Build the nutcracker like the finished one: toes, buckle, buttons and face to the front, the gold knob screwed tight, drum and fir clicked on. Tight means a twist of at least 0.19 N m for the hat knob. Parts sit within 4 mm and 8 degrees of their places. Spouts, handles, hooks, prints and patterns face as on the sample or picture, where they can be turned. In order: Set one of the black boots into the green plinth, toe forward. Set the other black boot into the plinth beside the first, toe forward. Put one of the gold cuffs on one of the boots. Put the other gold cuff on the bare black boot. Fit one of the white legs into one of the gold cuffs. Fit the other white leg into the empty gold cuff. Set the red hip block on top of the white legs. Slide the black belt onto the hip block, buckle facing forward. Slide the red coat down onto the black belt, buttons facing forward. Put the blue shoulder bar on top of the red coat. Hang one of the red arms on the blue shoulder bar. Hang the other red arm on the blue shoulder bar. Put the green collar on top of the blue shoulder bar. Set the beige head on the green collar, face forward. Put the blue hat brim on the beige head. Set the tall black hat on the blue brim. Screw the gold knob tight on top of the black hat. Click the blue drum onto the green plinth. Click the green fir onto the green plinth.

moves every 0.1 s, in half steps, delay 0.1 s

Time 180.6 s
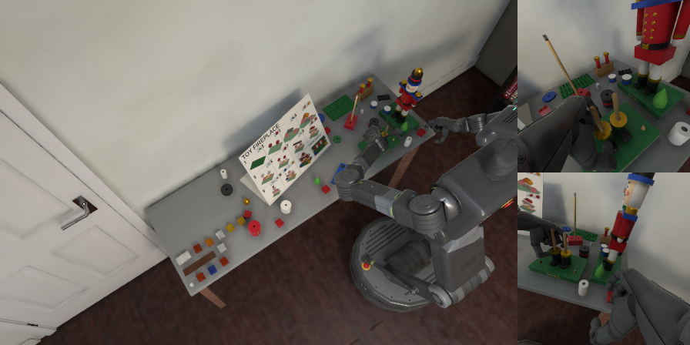C563 R670897485465592484457500590044t518508618i514590622m506543574r490540566l479539560e765813457 L613906490539591513533500406029t516483607i516423608m507456574r490460566l478461560e558838399

Rt498485502
Ri501505500
Rt500497499
hold
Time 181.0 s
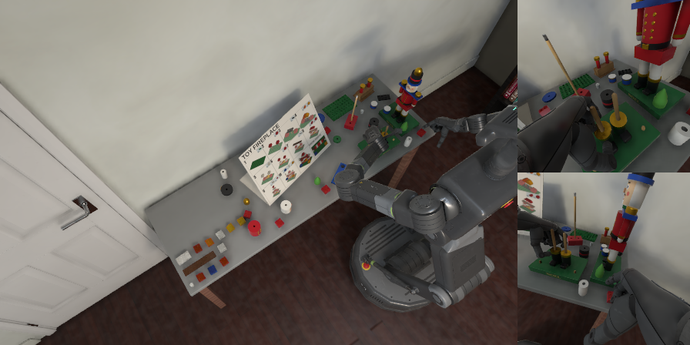C563 R670897485465592484457500590070t515489623i515604624m506543574r490540566l479539560e765813457 L613906490539591513533500406029t516483607i516423608m507456574r490460566l478461560e558838399

R492484497499496502500t500509501i500492501 L490488492
R481454494499488502500t500515501i500488501 L475468481
R465428492499482504500t500516501i500488500 L453448463503502499500
R447416489498480506500t500513500i500494499 L437438448501504498500
